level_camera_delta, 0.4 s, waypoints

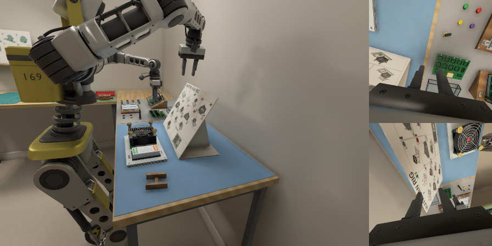R 21 61 840, -10 96 28, -96 -2 -27, 40. L -182 246 1073, 0 100 0, -35 0 94, 31. Base. Camera 399, 2 36 93, 100 -5 0

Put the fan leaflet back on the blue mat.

R480495492500500500500 B500500500
